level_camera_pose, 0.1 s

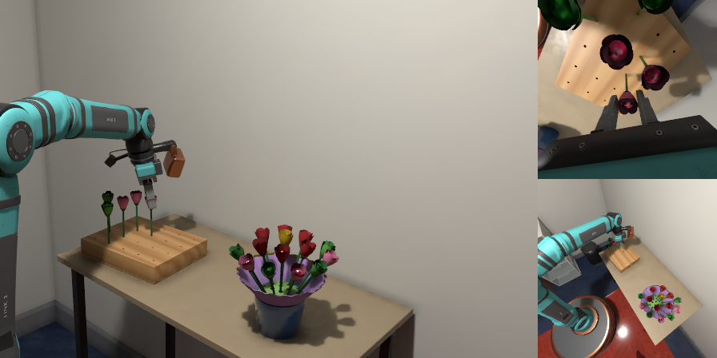R -292 582 1473, 17 98 5, -31 0 95, 31. Base. Camera 735, 2 32 95, 100 -6 0
R427645618517598505469500595031 B500500500

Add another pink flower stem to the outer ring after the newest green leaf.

R427636618517598505469500595029
